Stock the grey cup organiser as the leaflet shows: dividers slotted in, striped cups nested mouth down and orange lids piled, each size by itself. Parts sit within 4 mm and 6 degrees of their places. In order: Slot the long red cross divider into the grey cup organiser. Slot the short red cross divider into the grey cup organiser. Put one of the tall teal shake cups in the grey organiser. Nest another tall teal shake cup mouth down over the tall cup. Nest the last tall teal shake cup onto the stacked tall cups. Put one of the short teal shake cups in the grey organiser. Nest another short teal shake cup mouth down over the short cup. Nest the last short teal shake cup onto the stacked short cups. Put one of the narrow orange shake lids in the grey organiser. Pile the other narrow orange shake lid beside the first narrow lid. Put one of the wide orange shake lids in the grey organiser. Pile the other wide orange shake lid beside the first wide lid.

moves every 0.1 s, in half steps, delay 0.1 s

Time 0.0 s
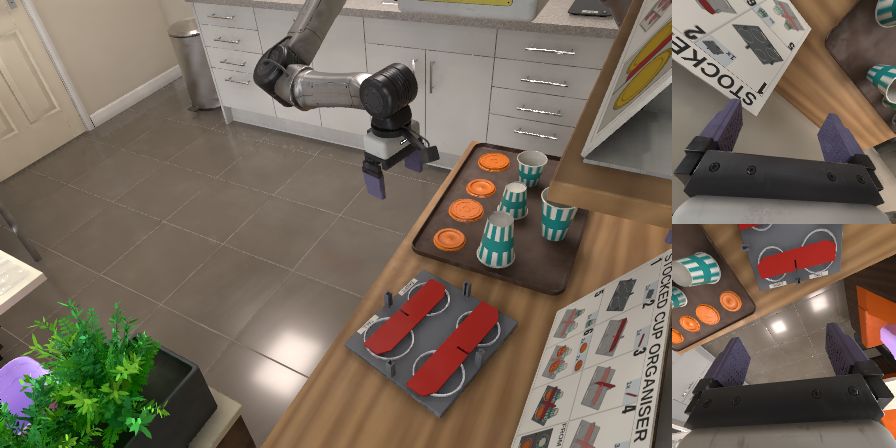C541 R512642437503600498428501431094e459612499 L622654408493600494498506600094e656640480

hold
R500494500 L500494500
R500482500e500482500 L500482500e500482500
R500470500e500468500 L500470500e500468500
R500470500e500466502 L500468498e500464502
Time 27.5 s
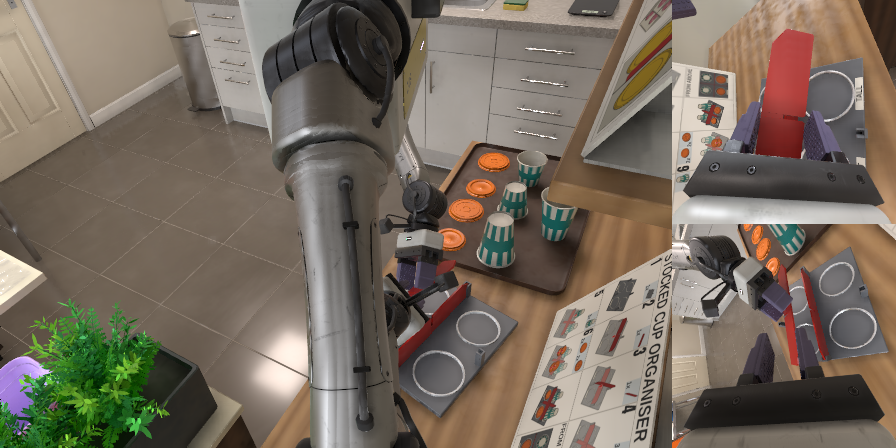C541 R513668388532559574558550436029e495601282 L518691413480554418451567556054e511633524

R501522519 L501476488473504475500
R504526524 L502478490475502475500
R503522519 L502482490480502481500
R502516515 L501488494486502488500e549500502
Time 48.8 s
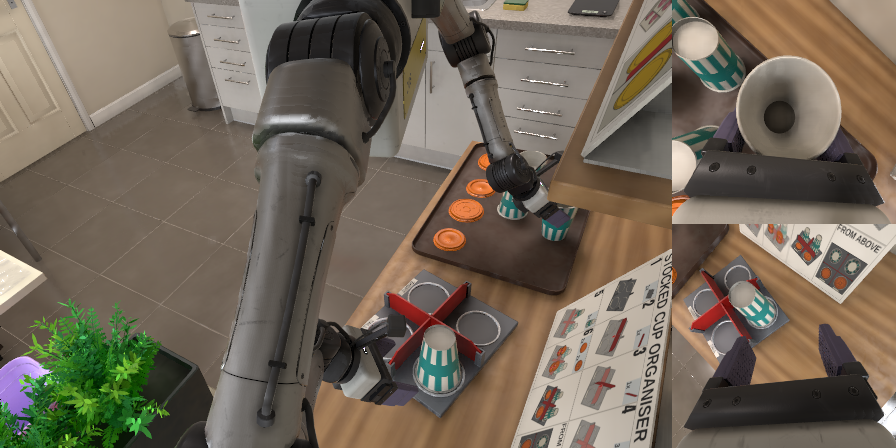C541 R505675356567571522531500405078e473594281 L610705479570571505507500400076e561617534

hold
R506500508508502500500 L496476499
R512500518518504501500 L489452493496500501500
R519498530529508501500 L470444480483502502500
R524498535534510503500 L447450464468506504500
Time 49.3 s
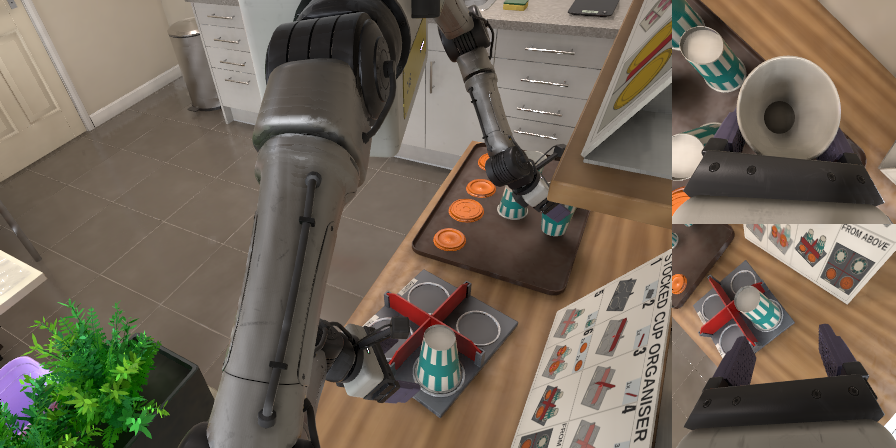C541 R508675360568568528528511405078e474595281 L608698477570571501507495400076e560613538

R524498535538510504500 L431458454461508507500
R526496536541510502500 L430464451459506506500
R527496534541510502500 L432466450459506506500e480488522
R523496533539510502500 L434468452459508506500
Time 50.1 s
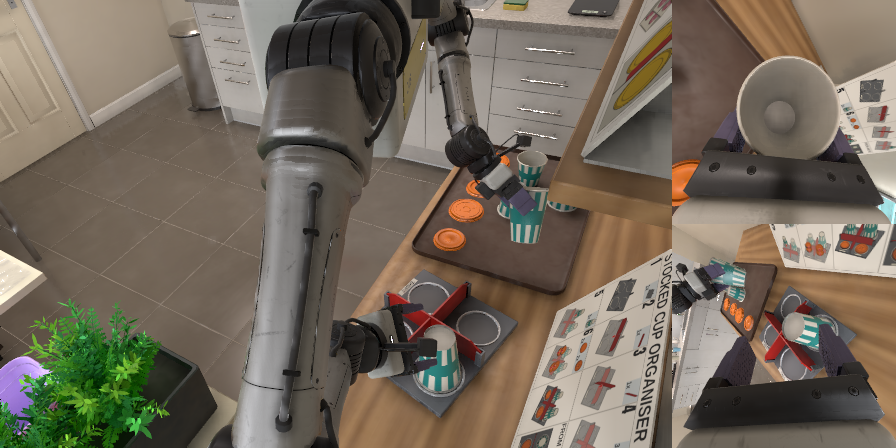C541 R518674374572548551513562423078e477603285 L580683458562564455500442418076e550608547

R523496531539512502500 L435466457459508506500
R523496531539510502500 L435466457460508504500
R523496531541510502500 L435464457462508505500
R524494529541512502500 L433464454461506507500
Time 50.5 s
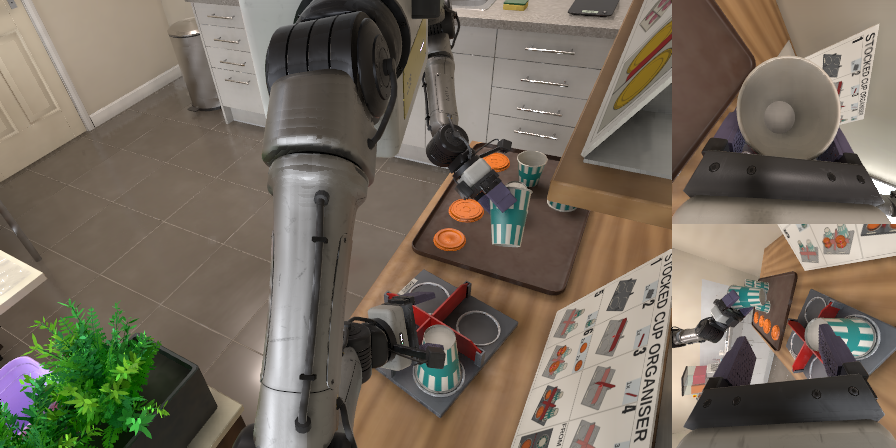C541 R522673380575536556508579439078e480608287 L568676450558553437499424435076e544609549

R524496529539512502500 L435462455459506506500e472514497
R524496529539510502500 L433462456459508506500
R524496529539510502500 L433462456459508506500
R524494529539510502500 L434462459462506505500
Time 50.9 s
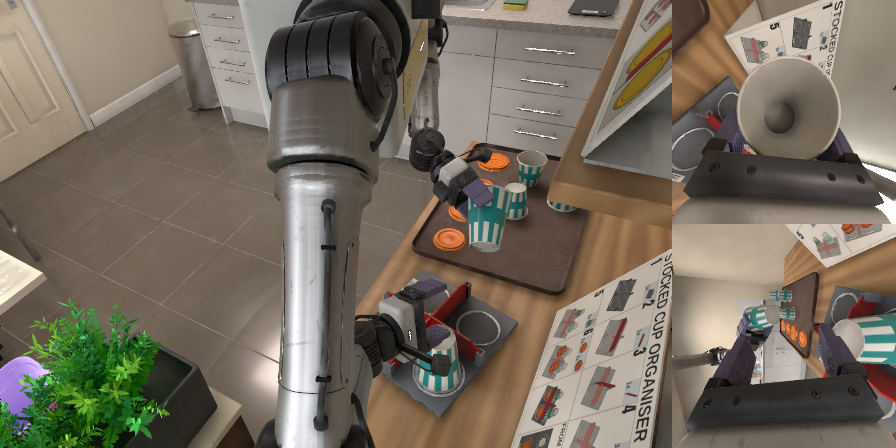C541 R527672386579520558503593464078e483614292 L555669441552535422500409459076e538612548

R524496529539512502500 L447468466470506505500
R525496531539512502500 L463478476479504503500
R527494534539510502500 L481488487487502501500
R528494538539510502500
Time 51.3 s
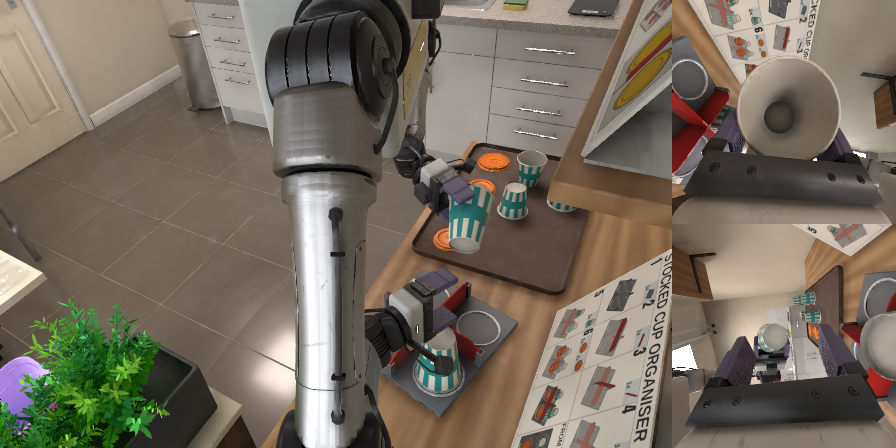C541 R532671392583505555499600491078e487621299 L545663434549520415502402478076e534616545

R533492550539510502500e526542552
R536490563536510503500e526546560
R532488562524508502500e519538554
R520490551512504501500
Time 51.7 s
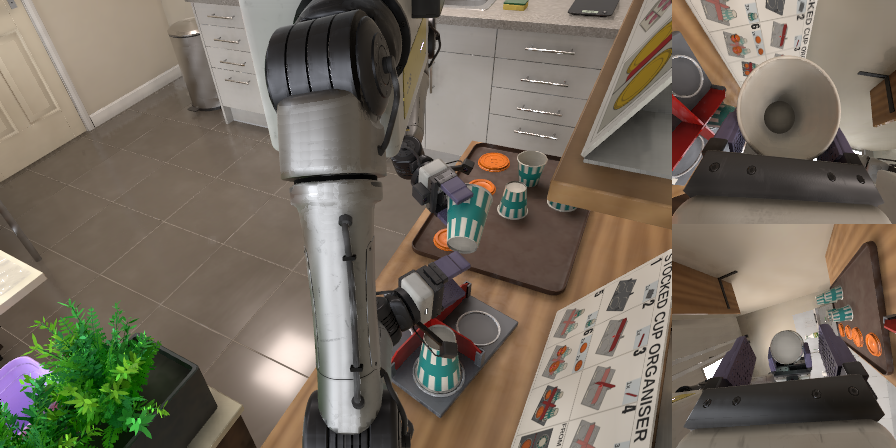C541 R539669403587493549498598518078e491630309 L544663434549519415502402479076e534616545

R510494527
R503498511502500500500
hold
hold
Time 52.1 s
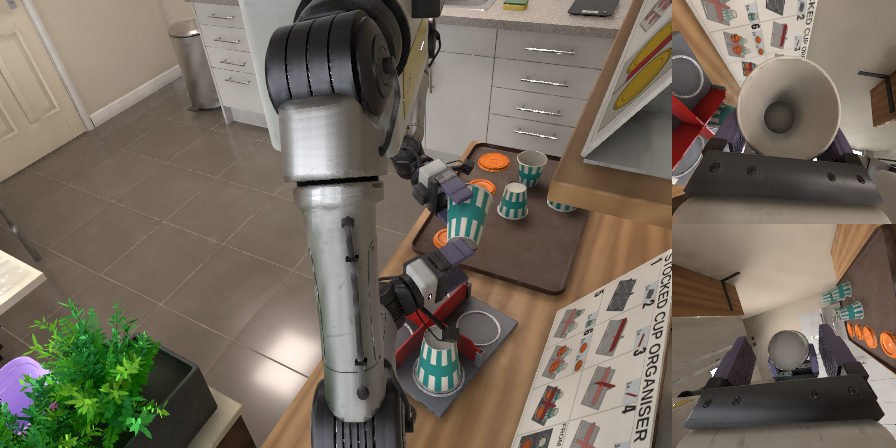C541 R540668408587491548498598522078e493633315 L544663434549519415502402479076e534616545

R506496516
R515492531500502500500
R520490542
R519492540
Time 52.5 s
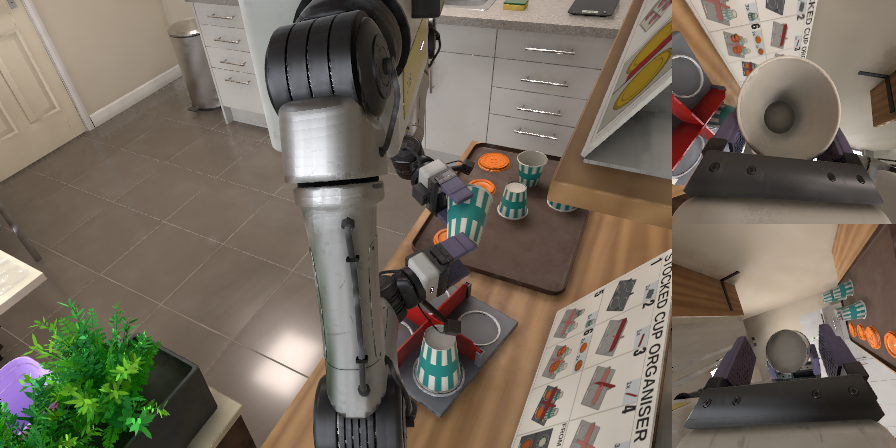C541 R542667412588491547498598522078e493635317 L544663434549519415502402479076e534616545

R518494535
R515494529
R508496518
hold
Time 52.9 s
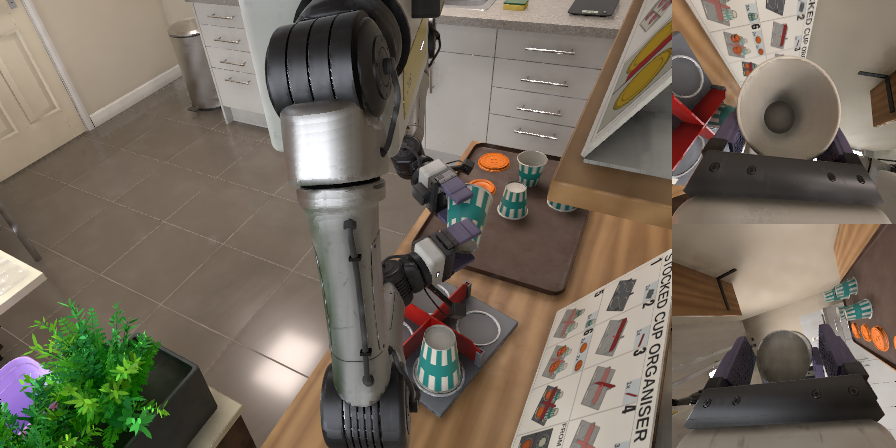C541 R546666419588491547498598522078e495638323 L544663434549519415502402479076e534616545

hold
R500500500500500500482
R502500500
hold
hold
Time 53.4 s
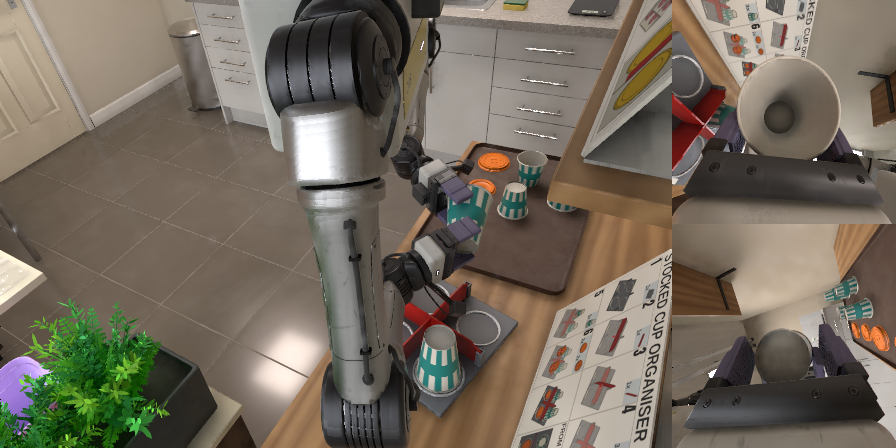C541 R546666420588491547498598522078e495638323 L544663434549519415502402479076e534616545

hold
hold
hold
hold
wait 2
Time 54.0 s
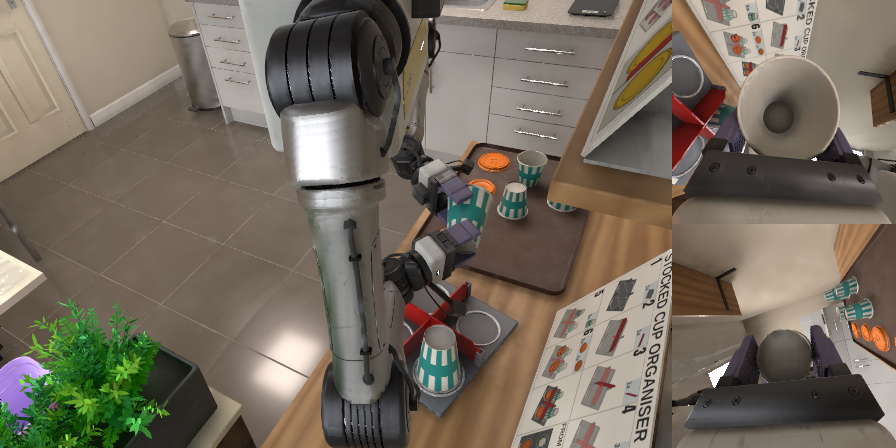C541 R546666420588491547498598522061e495638323 L544663434549519415502402479076e534616545

L500500500500500500519
hold
hold
hold
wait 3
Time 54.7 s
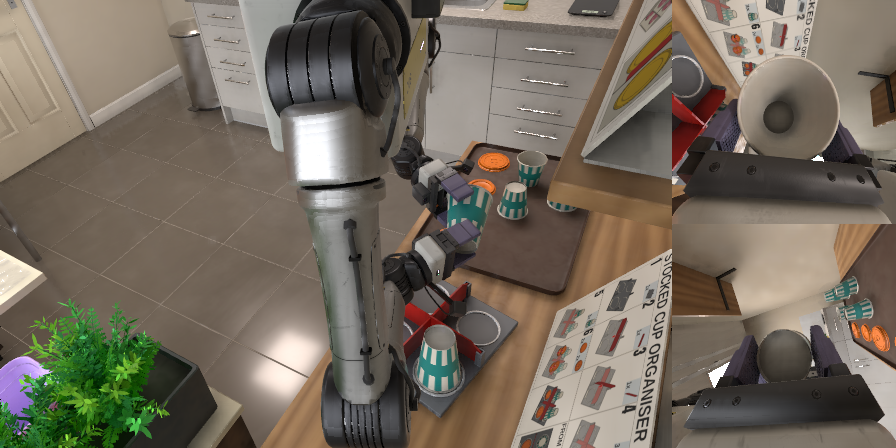C541 R546666420588491547498598522060e495638323 L544663434549519415502402479094e534616545

hold
L495498511
L484494529
L482492555504500499500
L493494577509498498500
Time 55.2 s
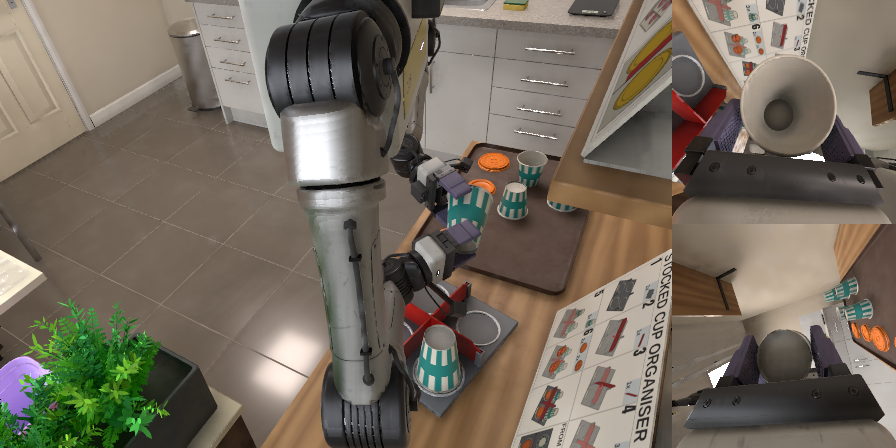C541 R546666420588491547498598522060e495638323 L542662438549519415502402479094e534612549

R500498498496500501500 L524502584515498498483
R498496493487500503500 L558514579524496496500
R493492486478500505500 L583520571529494493500
R491490479471500507500 L588522570531494493500
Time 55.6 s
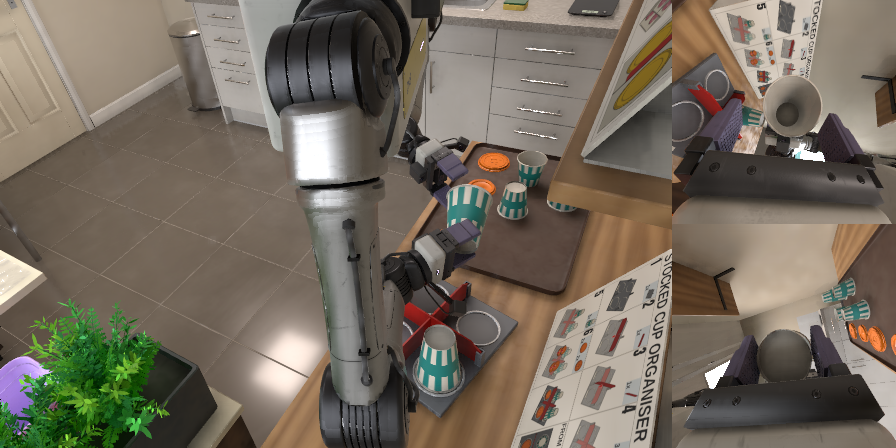C541 R546665419588494547497598518061e494638322 L547663453550528418501405468094e537602555

R488490474465498510500e482482465 L589524572533494494500
R488490474463498509500 L589524574533494492500
R488490474463498509500 L589522572533494492500
R488492474463498509500 L587522574535492492500
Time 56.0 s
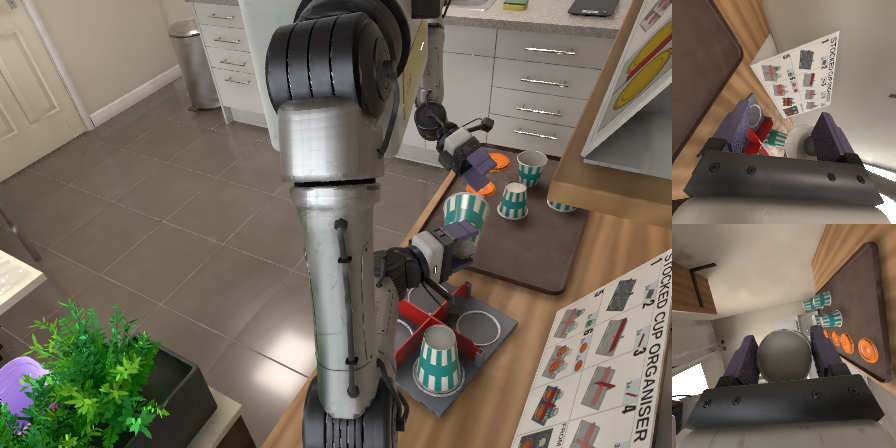C541 R544663414587510548492599494061e490634316 L565667467555542428498415448077e543591560

R488494474463498509500 L589522574535492492500
R488496472463498509500 L587522572533494494500
R488496474463498509500 L589522574533494494500
R488496472463498509500 L589520574535492492500
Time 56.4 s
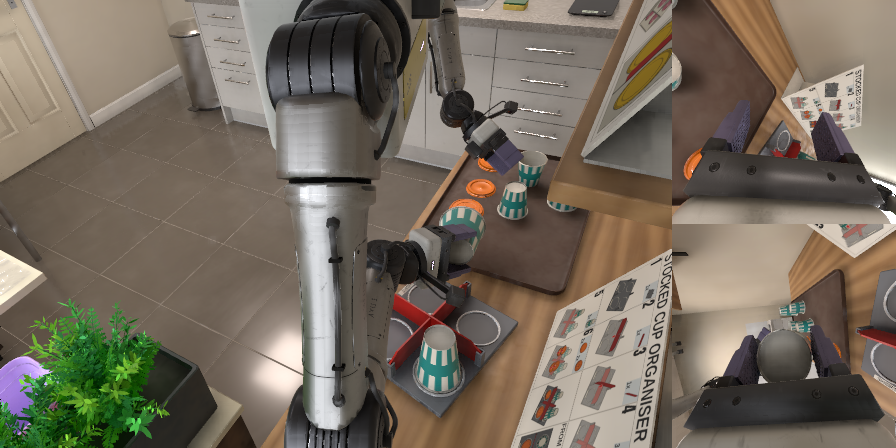C541 R541662409585528544485594468061e487631311 L583672483560555442497430429077e547584562

R488496474463498509500e506490485 L589520574535492492500
R488498472463498509500 L587520574535494492500
R488498472463498509500 L588520576533494492500
R488498472463498509500 L587520574533494494500e525500492
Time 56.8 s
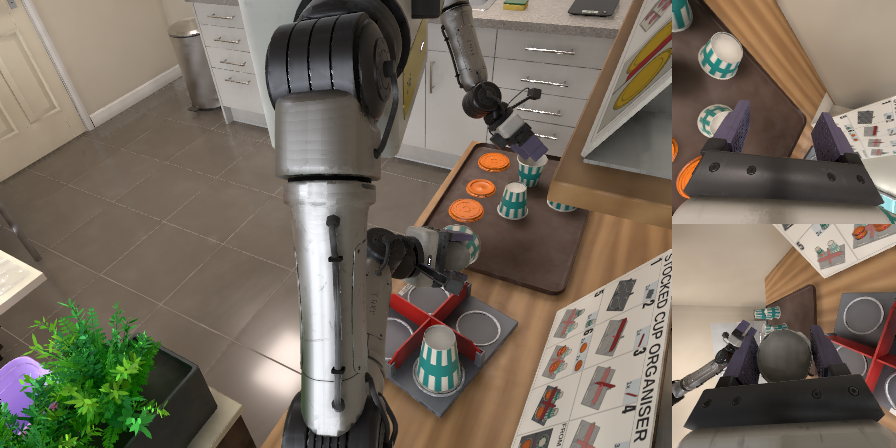C541 R538661403582544535480580444061e487629307 L601676498566564460497449414077e550582562

R488498472463498509500 L587520574533494494500
R490498473463498509500 L589518574533494492500
R488500472463498509500 L586520575533492492500
R487500472463498509500 L585520573533492494500
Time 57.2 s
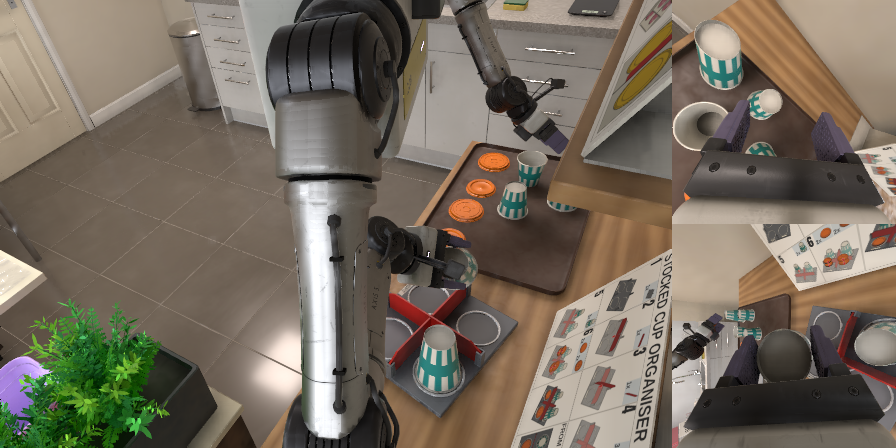C541 R536661397579557522477561424061e487628306 L620680514571567478499471404077e555583560

R487500472463500509500 L585518571533494494500
R488500472465500510500e506506508 L582518568530494495500
R488500472465498510500 L566522556524496496500
R489500468463498509500 L544526538516496496500
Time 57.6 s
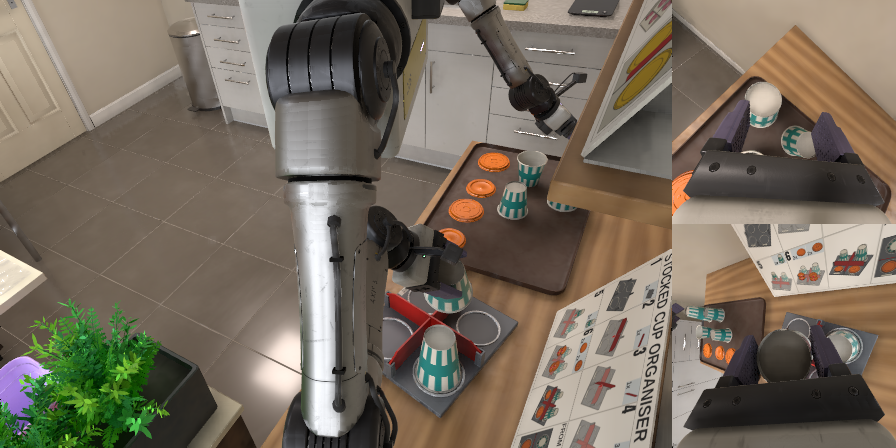C541 R533661392574566507475537411061e487629308 L637684529574567497502493400077e561588555

R487502470463498509500 L520524518509498498500
R488504472465500510500
R491508477471500507500
R494514484478500505500
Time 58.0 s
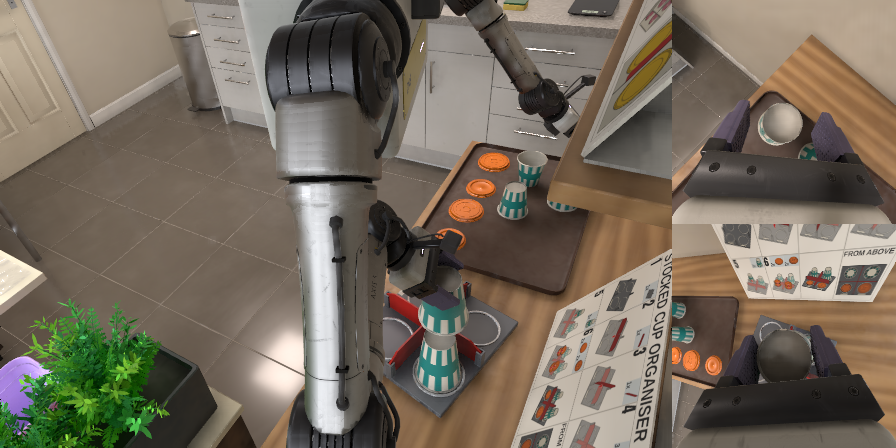C541 R531661385570571490475511404061e488630309 L643688534575566503504500400077e563592552

R495514488487500503500 L498502500
hold
hold
R500500500 L500500500
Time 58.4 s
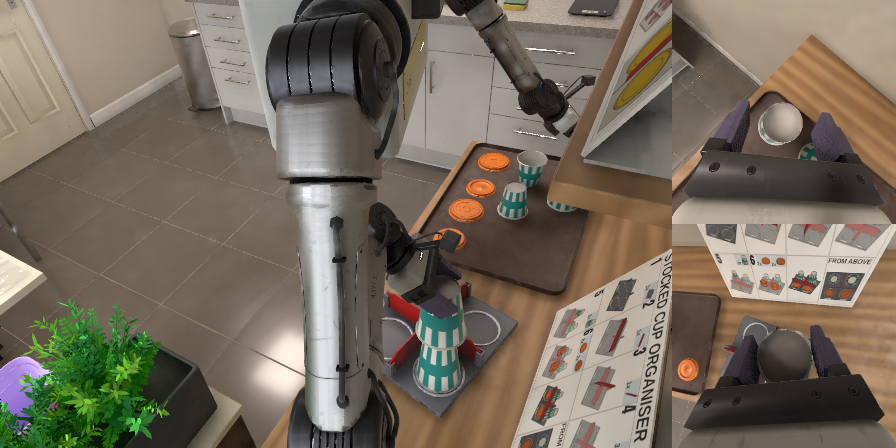C541 R530664383568571482475500403061e487631310 L643688534575566503504500400077e563592552

hold
R500512500
R500534500500500502500
R500558500
R500576502
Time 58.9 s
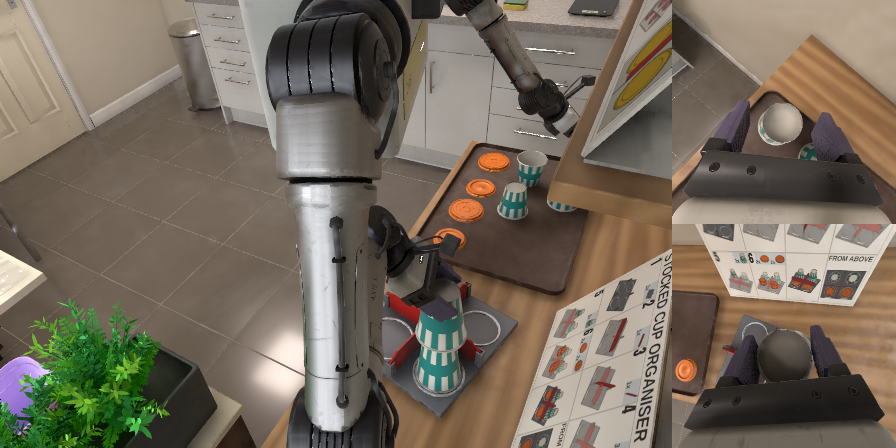C541 R530667383568571482474500403061e487631310 L643688534575566503504500400077e563592552

R500584500e506506508
R500584500e510506511
R500570500
R498552501
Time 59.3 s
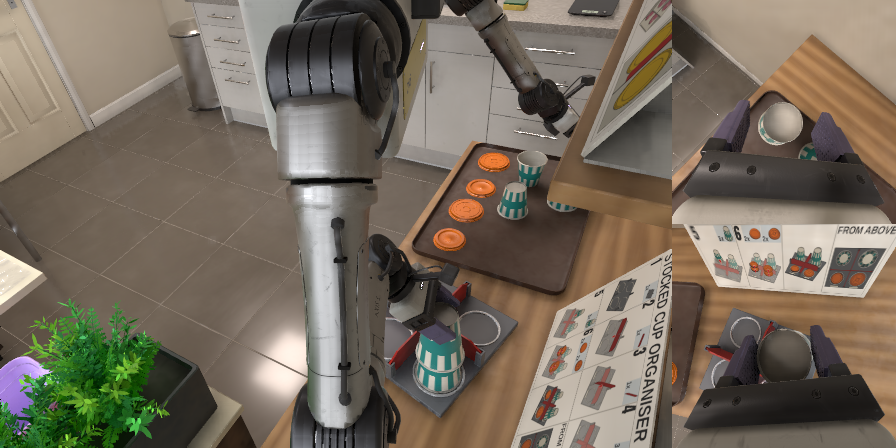C541 R530683383568571482474500403061e488632312 L643688534575566503504500400077e563592552

R498536501
R500528500
R500522500500500500518
hold
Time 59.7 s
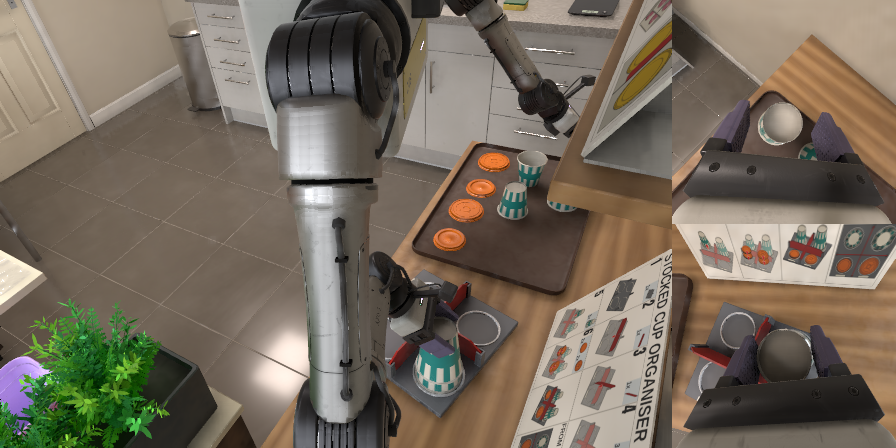C541 R530692383568571482475500403061e488633314 L643688534575566503504500400077e563592552

hold
hold
hold
hold
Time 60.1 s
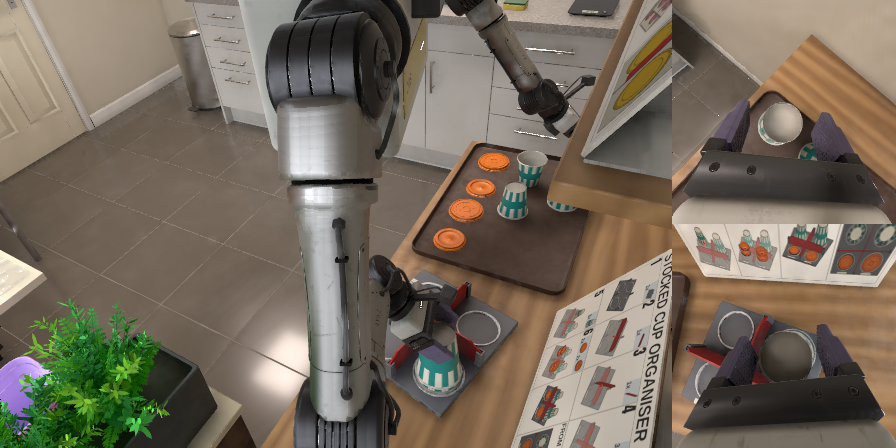C541 R530693383568571482474500403078e488634315 L643688534575566503504500400077e563592552

hold
hold
R498494501 L504510499
R493484502 L506522500
